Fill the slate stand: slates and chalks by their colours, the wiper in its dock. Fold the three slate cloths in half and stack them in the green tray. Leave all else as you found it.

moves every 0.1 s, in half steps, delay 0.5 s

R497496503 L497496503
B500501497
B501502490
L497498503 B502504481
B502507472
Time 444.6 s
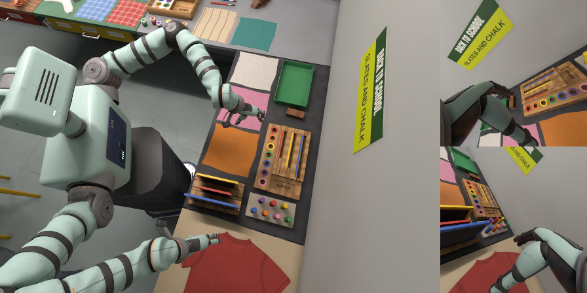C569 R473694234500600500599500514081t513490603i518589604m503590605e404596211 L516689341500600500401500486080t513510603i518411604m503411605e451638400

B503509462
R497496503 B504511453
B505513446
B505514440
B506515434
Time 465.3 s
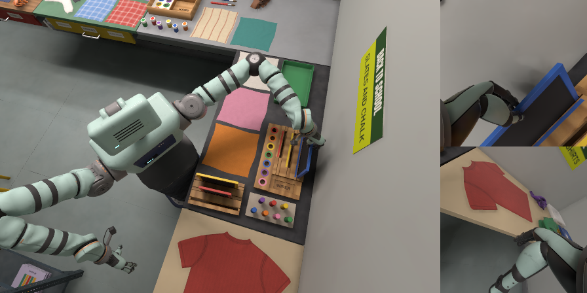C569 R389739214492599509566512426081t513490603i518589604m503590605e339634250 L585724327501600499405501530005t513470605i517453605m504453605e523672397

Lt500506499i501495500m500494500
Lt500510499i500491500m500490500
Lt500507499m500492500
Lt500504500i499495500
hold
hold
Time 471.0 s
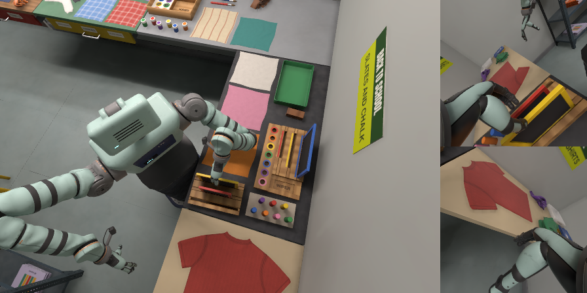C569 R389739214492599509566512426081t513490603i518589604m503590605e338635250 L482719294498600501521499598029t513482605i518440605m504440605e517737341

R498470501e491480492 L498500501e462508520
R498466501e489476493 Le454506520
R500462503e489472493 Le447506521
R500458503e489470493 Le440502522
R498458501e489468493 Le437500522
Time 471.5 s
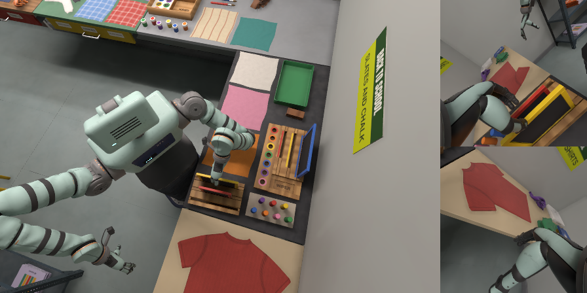C569 R389736214492599509566512426081t513490603i518589604m503590605e337631250 L482719294498600501521499598029t513482605i518440605m504440605e512737344

R498458501e490468495 Le435498519
R500456503e492466497 Le434496515
R500456503e490466498 Le432492513
R498458501e490468498 L500498503e430490510
R500458500e490470495 Le426486505
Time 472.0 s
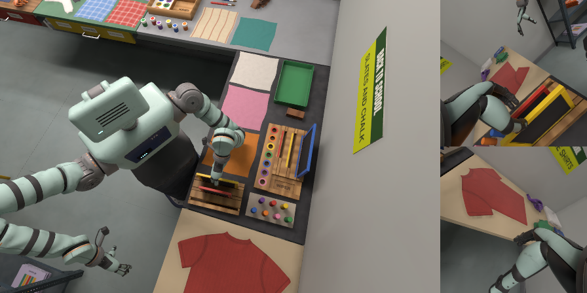C569 R389726214492599509566512426081t513490603i518589604m503590605e334622250 L482719294498600501521499598029t513482605i518440605m504440605e498738350

R501460502e488472492 Le421482499
R500464503e486476493 Le422480495
R498468501e489480496 Le434480493
R500472503e492482497 L498496501e447482493
R500476503e493486498 Le455482491
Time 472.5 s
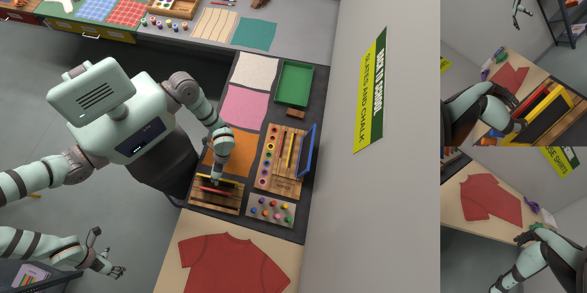C569 R389714214492599509566512426081t513490603i518589604m503590605e332613249 L482719294498600501521499598029t513482605i518440605m504440605e480735354

R501482502e493490498 Le467486492
R503488503e496496498 L500496503e479492494
Re496500498 Le492496497
R500494503
hold
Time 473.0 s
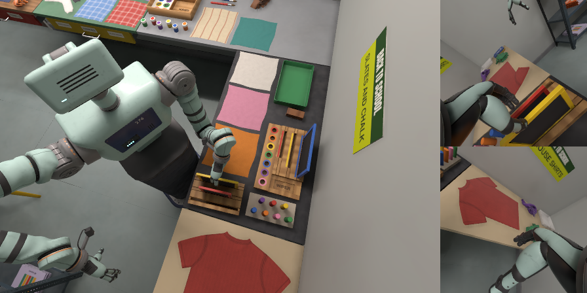C569 R389706214492599509566512426081t513490603i518589604m503590605e329607248 L482719294498600501521499598029t513482605i518440605m504440605e462730352

hold
hold
Le528502521
Le568500549
Le593492566
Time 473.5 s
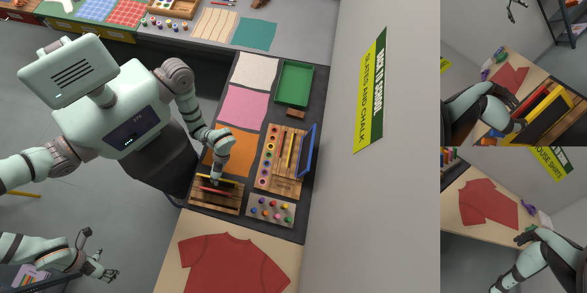C569 R389705214492599509566512426081t513490603i518589604m503590605e328606248 L482719294498600501521499598029t513482605i518440605m504440605e459729351

Le605478571
Le609464570
Le608448565
Le603434559
Le599422552
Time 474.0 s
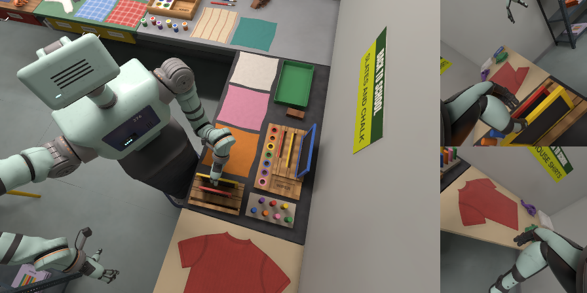C569 R389705214492599509566512426081t513490603i518589604m503590605e328606248 L482719294499600502521499598029t513482605i518440605m504440605e472728360

Le594410543
L503496503e587400534
Le573394524
Le563390515
Le553390507
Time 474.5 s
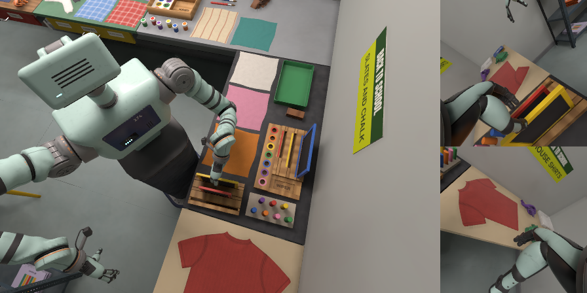C569 R389704214492599509566512426081t513490603i518589604m503590605e328606248 L482719294499600502521498598029t513482605i518440605m504440605e501712376

Le543392498
Le533396490
Le520426493
hold
L500496503
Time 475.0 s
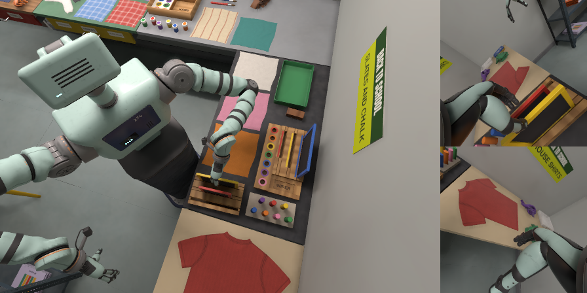C569 R389704214492599509566512426081t513490603i518589604m503590605e328606248 L482719294499600502521499598029t513482605i518440605m504440605e520684381

hold
hold
L497506500499500498500t500499500
L496518498
L496526498499502498500i500501500m500501500
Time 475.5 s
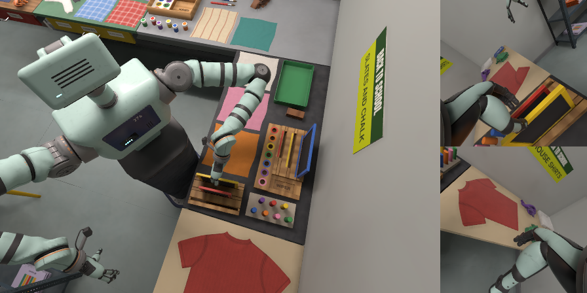C569 R389704214492599509566512426081t513490603i518589604m503590605e328606248 L482719294498600501521499598029t513482605i518440605m504440605e525669380

L496532498497502497500i499500500
L497532500t500495499i500503499m500502499
L498528501t500499500i500501500m500501500
L497524503t500496500i500502500m500501500
L497518503t501493499i500504500m500502500
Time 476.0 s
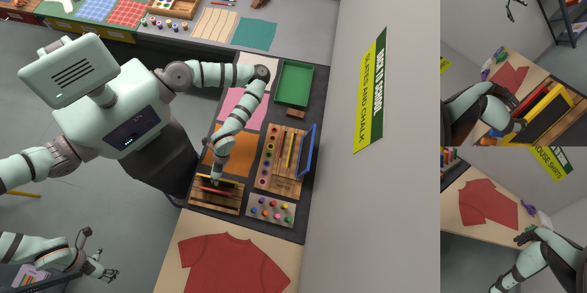C569 R389704214492599509566512426081t513490603i518589604m503590605e328606248 L482722293499600501522499598028t513481605i518440605m504440605e524672379

L500508503t500501500i500500501m499500500
Li500499500
Lm500499500
hold
hold
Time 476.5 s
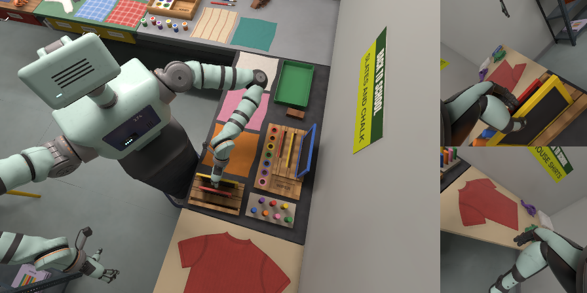C569 R389704214492599509566512426081t513490603i518589604m503590605e328606248 L481731293500600500522500597023t513478604i518442605m504442605e523678379

hold
L500498503
hold
L500498503
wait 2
Lt500497500i500502500m500502500
Lt500495500i500504500m500505500
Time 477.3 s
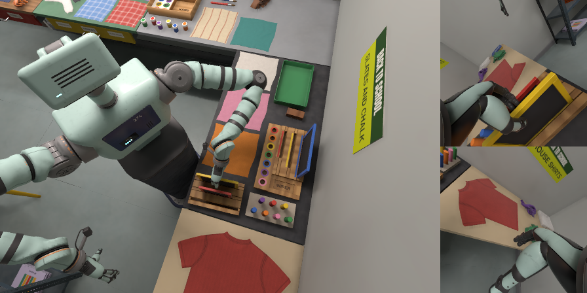C569 R389704214492599509566512426081t513490603i518589604m503590605e328606248 L482732293500600500522500597025t512480604i518442605m504442605e523678380

Lt500495500
Lt500496500i500504500m500505500
Lt500496500i500504500m500505500
Lt500496500i500504500m500505500
Lt500496500i500504500m500505500
Lt500496500i500504500m500505500
Lt500501500i500504500m500501500
Li500505500m500499500
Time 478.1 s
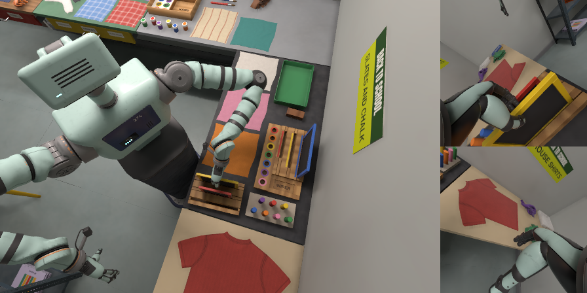C569 R389704214492599509566512426081t513490603i518589604m503590605e328606248 L482732293500600500522500597015t513474604i518447605m504447605e523678380

Lt500495499i500502499m500502499
Lt501486496i500505498m500505498
Lt502479493i499509496m500508497
Lt502479492i499512495
Lm500508497
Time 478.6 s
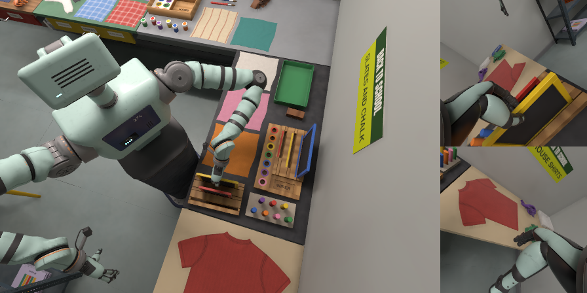C569 R389704214492599509566512426081t513490603i518589604m503590605e328606248 L482731293500600500522500597008t513473605i518452605m504452606e523678380

Lm501509496
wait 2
L500488503
L500480503
L498474501
L498470501
L498468501
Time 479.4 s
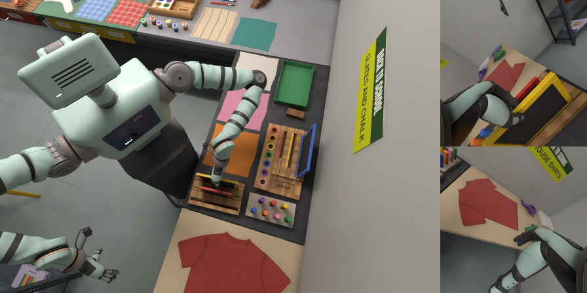C569 R389704214492599509566512426081t513490603i518589604m503590605e328606248 L482732293500600500522500597004t513470604i518453605m504452606e523678380

L500466500
L500460500
L500452503
L508448506500496500500
L519450510500490500500
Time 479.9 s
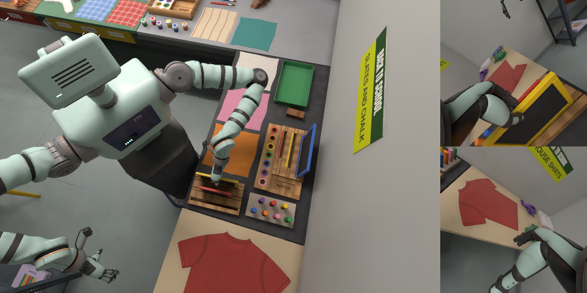C569 R389704214492599509566512426081t513490603i518589604m503590605e328606248 L482726293500600500522500597004t513470604i518453605m504453606e524674380

L534466518500484500500
L549486527500478500500
L559494529500474500500
L562496529500472500500
L562496529500470500500
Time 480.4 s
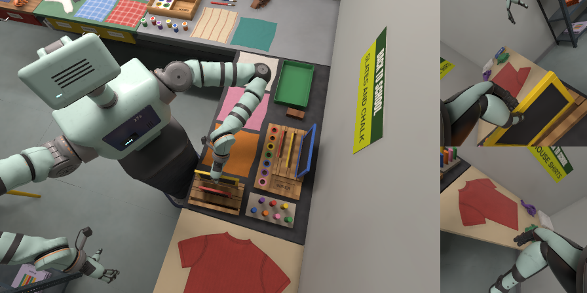C569 R389704214492599509566512426081t513490603i518589604m503590605e328606248 L483715294500600500520500598004t513470605i518453605m504453606e525665381

L560498530500470500500
L560498530502472499500
L562496529502472499500
L562496529500470500500
L560496530500472500500
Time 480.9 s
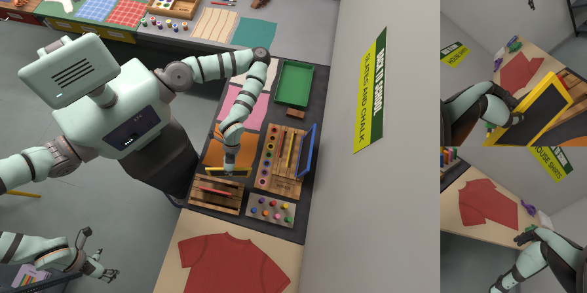C569 R389704214492599509566512426081t513490603i518589604m503590605e328606248 L498712301500600500497500600004t513470605i518453605m504453606e523657394

L560496530500472497500
L560496530500472497500
L562496529500470500500
L560496528500470500500
L560496530500472500500
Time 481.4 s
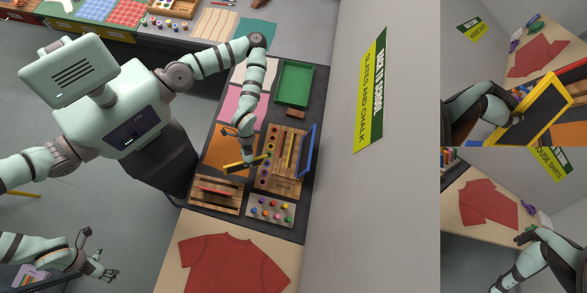C569 R389704214492599509566512426081t513490603i518589604m503590605e328606248 L515712308499600500469500595004t513470605i518453605m504453606e519651403

L560496530502472499500
L562496529500472497500
L560496528499472498500
L559496529500470500500
L560496530502470499500
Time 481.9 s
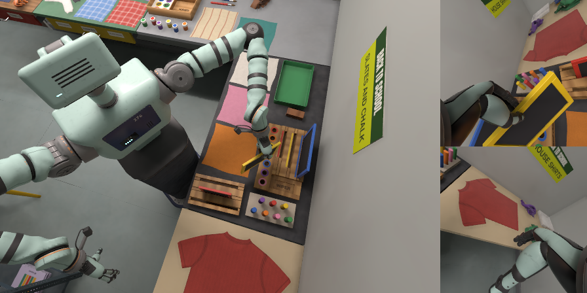C569 R389704214492599509566512426081t513490603i518589604m503590605e328606248 L533712316499600500444500583004t513470605i518453605m504453606e517646407

L560496530502472499500
L559496529502472499500
L559496529499470498500
L559496529499472498500
L557496527502474499500
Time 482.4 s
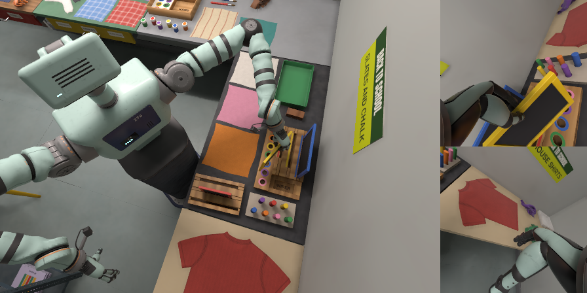C569 R389704214492599509566512426081t513490603i518589604m503590605e328606248 L550712324499600500424500565004t513470605i518453605m504453606e516645408

L550500525502476499500
L536514517500482497500
L522524510500488497500
L510528505500494500500
L500528503500498500500
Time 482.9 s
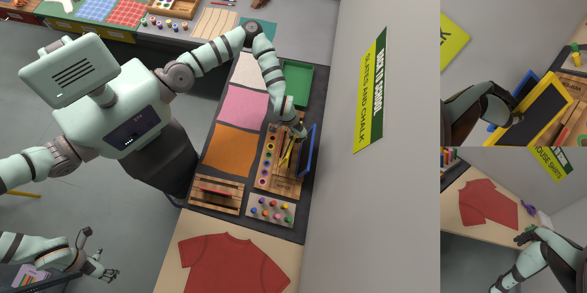C569 R389704214492599509566512426081t513490603i518589604m503590605e328606248 L568712332499600500409500542004t513470605i518453605m504453606e517647407

L497524503
L497518500
L497508500
hold
hold
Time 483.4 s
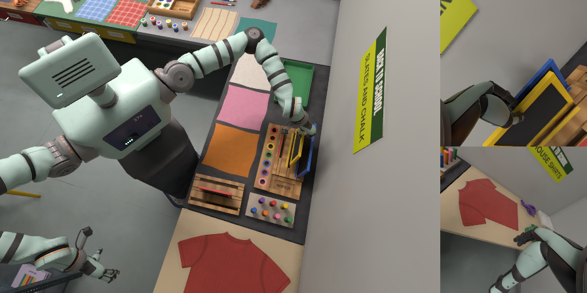C569 R389704214492599509566512426081t513490603i518589604m503590605e328606248 L576719335499600500405499530004t513470605i518453605m504453606e519652405

hold
hold
hold
L497494500
hold
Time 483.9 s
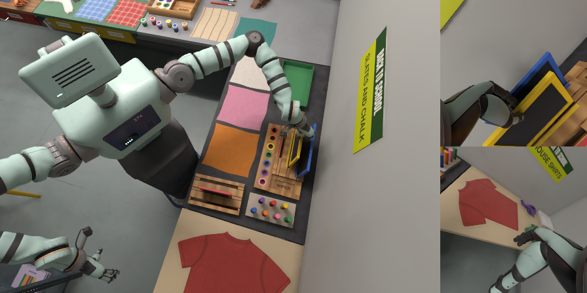C569 R389704214492599509566512426081t513490603i518589604m503590605e328606248 L575723335500600500405500530004t513470605i518453605m504453606e519654404

hold
hold
L497500500500500497500e503496495
L497502500
L497502500500502497500
L498504501
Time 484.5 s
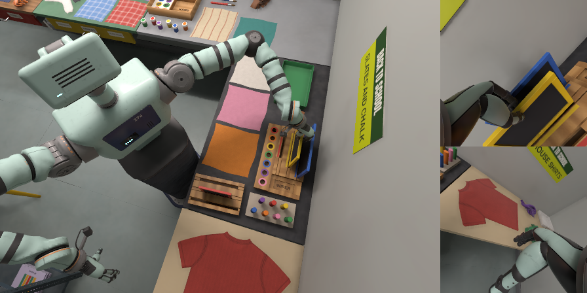C569 R389704214492599509566512426081t513490603i518589604m503590605e328606248 L575722335500600500405500530004t513470605i518453605m504453606e519654404

L498506501
L498504501
L498504501
L497506500
L497508500
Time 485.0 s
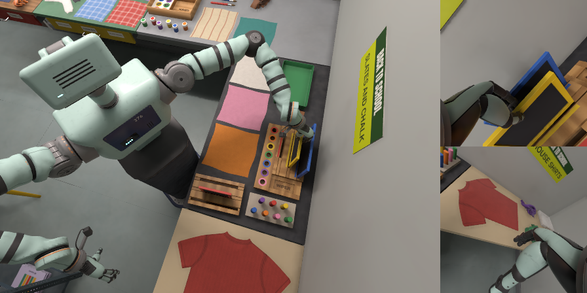C569 R389704214492599509566512426081t513490603i518589604m503590605e328606248 L575724335501600500405501531004t513470605i518453605m504453606e519654404

L498510501
L498512501t503480492m500509495
L497512503
L496512501
L497510500
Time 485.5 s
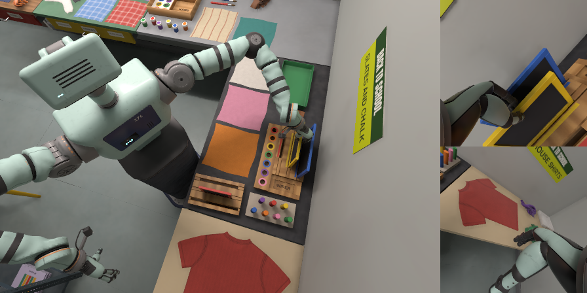C569 R389704214492599509566512426081t513490603i518589604m503590605e328606248 L575727335501600500405501531004t513470605i518453605m504453606e519656403

L498504501
hold
hold
hold
L498500501t501490497i500506498m500504498
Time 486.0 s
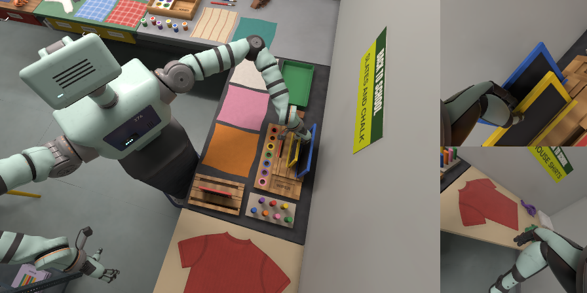C569 R389704214492599509566512426081t513490603i518589604m503590605e328606248 L575731335501600500405501531004t513470605i518453605m504453605e520658403

Lt501500500i500501500m500501500
Lt500501500i500499500m500499500
Lt500501500i500498500m500498500
Lt500501500i500497500m500497500
Lt500502500i500497500m500497500
Lt500506500i500494500m500493500
hold
Lt499503500
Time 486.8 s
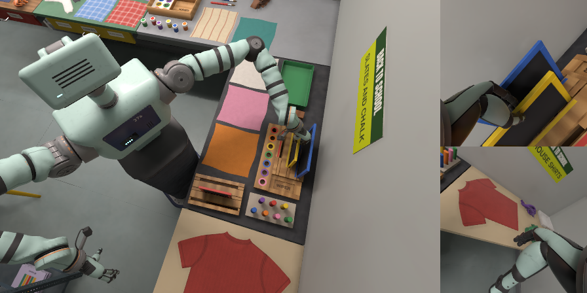C569 R389704214492599509566512426081t513490603i518589604m503590605e328606248 L575732335502600500405501531008t514472605i518452605m504452605e520659403

hold
Li500499500
hold
hold
hold
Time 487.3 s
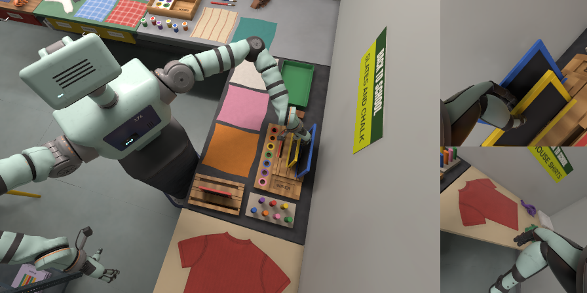C569 R389704214492599509566512426081t513490603i518589604m503590605e328606248 L575732335501600500405501531019t513477605i518445605m504445605e520659403

L497486500
L497474500
L498464501
L496456501501500502500t500501500i500499500
L490452498500502503500
L482454491500506503500m500499500
L463468481500516500500
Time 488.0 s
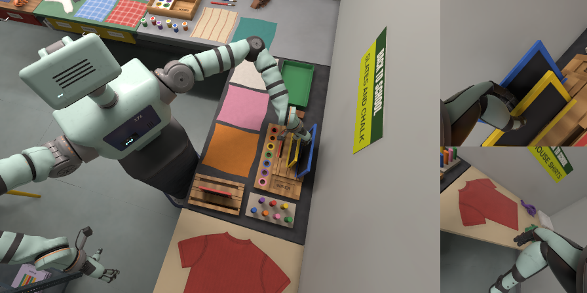C569 R389704214492599509566512426081t513490603i518589604m503590605e328606248 L575730335502600500405501531021t513477605i518444605m504444605e520657403

L444482471500526500500
L433492465500530500500
L427498460498532501500t500501500i500499500m500499500
L424498460500534503500
L424498460501534502500
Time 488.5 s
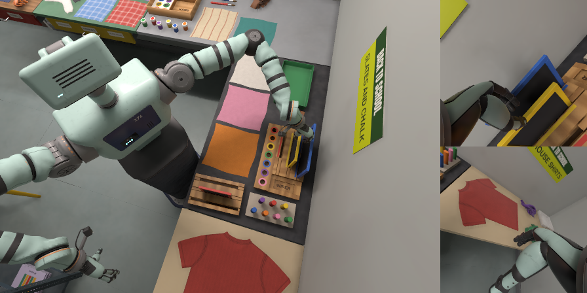C569 R389704214492599509566512426081t513490603i518589604m503590605e328606248 L572720333500600500406500534022t512478605i518443605m504443605e518651405

L425500459500534500500
L425500459498534501500t500501500
L427498460498534501500
L425498461498532501500i500499500m500499500
L425498461500532503500
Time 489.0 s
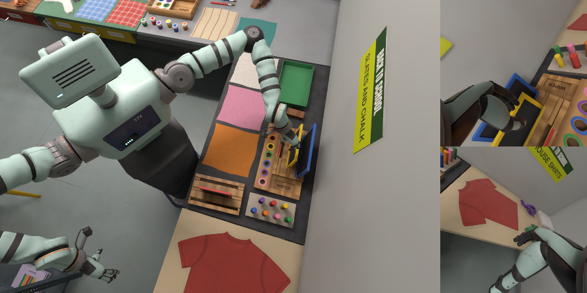C569 R389704214492599509566512426081t513490603i518589604m503590605e328606248 L554718323501600501420500560024t512479605i518442605m503442606e518651405

L425498459501534502500t500501500
L427498460500534500500
L427498460498534501500i500499500m500499500
L427498460498534501500e512520461
L425498461500532500500t501501500
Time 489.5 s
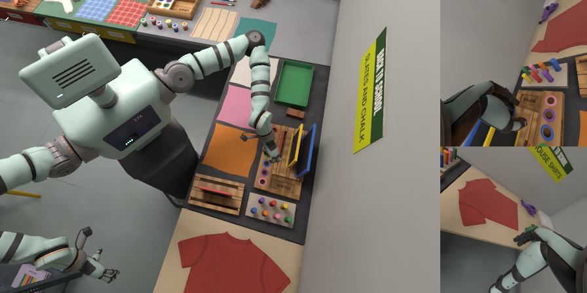C569 R389704214492599509566512426081t513490603i518589604m503590605e328606248 L533719312501600500443500582025t512480605i518442605m503442606e520655402

L425498461500532500500
L425500461498534501500m500499500
L427498460498534501500
L427498460501532502500
L428502462500532500500
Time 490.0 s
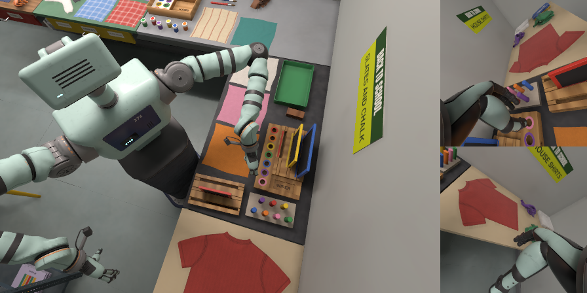C569 R389704214492599509566512426081t513490603i518589604m503590605e328606248 L513719300501600500473500596027t512480605i518441605m503440606e523661392

L433508465500530500500
L445522473498522501500
L458534478498516501500m500501500
L470540486500510500500
L479540491500506500500
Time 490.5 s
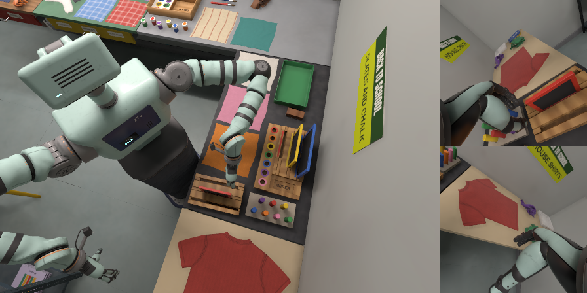C569 R389704214492599509566512426081t513490603i518589604m503590605e328606248 L493720289501600500504499600028t513481605i518440605m503439606e525669376

L486532496498504501500
L490522498
hold
L498500501
hold
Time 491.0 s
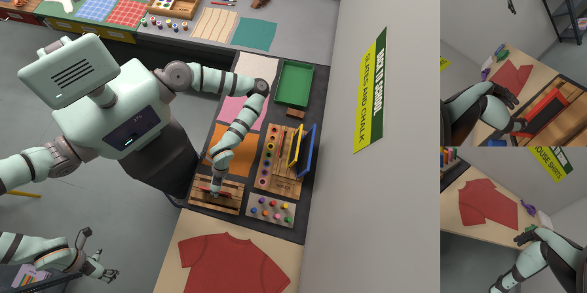C569 R389704214492599509566512426081t513490603i518589604m503590605e328606248 L480728282501600501521499598028t513481605i518440605m503440606e523678367

hold
hold
L500498503
L501498504
L501498504
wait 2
L500504503t500499500i500501500m500501500
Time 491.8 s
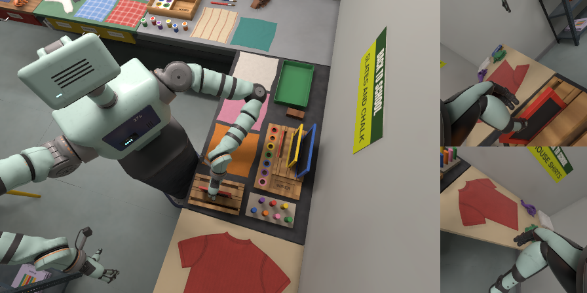C569 R389704214492599509566512426081t513490603i518589604m503590605e328606248 L479733281500600500522500598028t513481605i518440605m503440606e522681366

L501512502t500498500
L500518500m500501500
L498520501i500501500
L500518503500502500500m500501500
L500514503
L500506500
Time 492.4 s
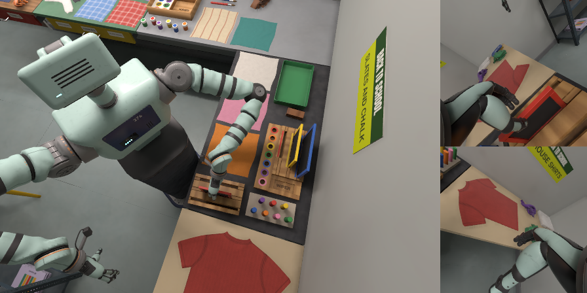C569 R389704214492599509566512426081t513490603i518589604m503590605e328606248 L479734281500600500522500598027t513481605i518441605m503441606e522682367

hold
hold
hold
Lt500494500i500506500m500506500
hold
